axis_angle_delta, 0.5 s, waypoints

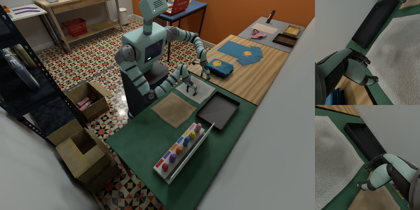R 455 44 70, 1 -1 -100, 99 11 1, 40, tips 13 13 105, 18 65 105, 3 66 105. L 439 276 59, 0 1 -100, -98 22 0, 39, tips 13 -14 104, 18 -65 105, 4 -65 105. Base. Camera 777 -708 848, -42 48 -77, 74 67 1

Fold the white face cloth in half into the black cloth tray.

right position: -2.4 3.4 -1.1; rotation: 0.65 0.40 0.64 1.0; gripper: 4.0; thumb: 0.0 0.0 0.0; index: 0.0 0.0 0.0; middle: 0.0 0.0 0.0
left position: 0.0 0.0 0.0; gripper: 3.9; thumb: 0.0 0.0 0.0; middle: 0.0 0.0 0.0
base: 0.0 0.0 0.0
